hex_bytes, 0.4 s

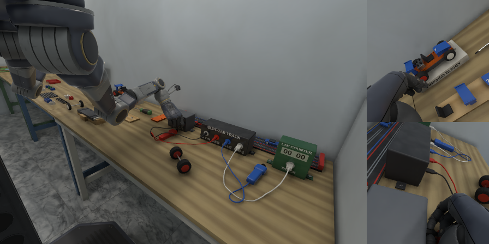R -10 385 798, 19 97 15, 57 1 -82, 0, tips 13 37 105, 19 56 107, 7 45 63, -10 43 56, -22 42 51. L -602 217 1102, 0 100 0, -62 0 -78, 96, tips 15 12 123, 21 -106 124, 4 -106 125, -13 -107 122, -28 -104 102. Base. Camera 414, 2 41 91, 100 -4 0

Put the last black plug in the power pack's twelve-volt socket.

7E680B80182A7F3787FFF8008008008008008008008008008008008008008008008018057FD800800800000800800800800800800800800800800800800800800800800800800
